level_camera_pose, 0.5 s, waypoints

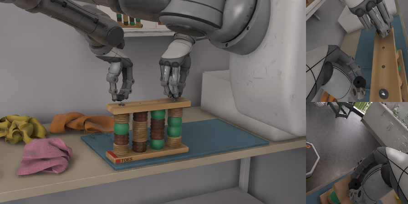R 76 302 1283, 0 100 0, -55 0 -84, 22, tips 15 31 134, 26 68 135, 7 70 135, -11 47 60. L -84 309 1260, -1 100 0, -50 0 -86, 22, tips 15 -30 134, 26 -69 135, 7 -69 135, -11 -47 60. Base. Camera 1288, 1 25 97, 100 -3 0
R519576571500600500445500416022t500500500i500500500m500500500r500500500 L479577565499600500450500414022t500500500i500500500m500500500r500500500 B500500500

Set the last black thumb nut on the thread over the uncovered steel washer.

R519576571501600500445500416007t499512497i499496498m500494498r500499500 L481568551500600500470500405008t501487496i499506499m500505498
